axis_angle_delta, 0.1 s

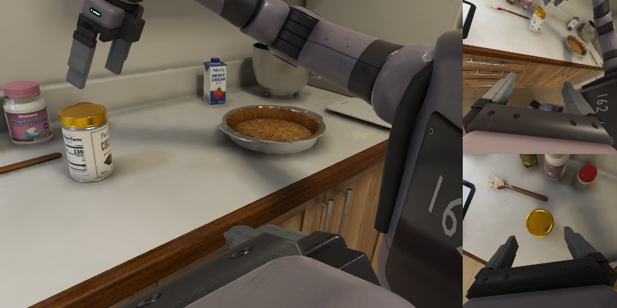R 536 -443 1117, 42 -8 -91, -19 -98 0, 94. L 309 44 1141, 23 -81 -54, -85 -44 30, 94. Camera 267 135 1261, 6 -90 -44, -100 -8 4

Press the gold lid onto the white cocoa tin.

right position: -1.0 0.2 0.7; rotation: 0.41 0.80 -0.44 0.1
left position: 0.0 0.0 0.0
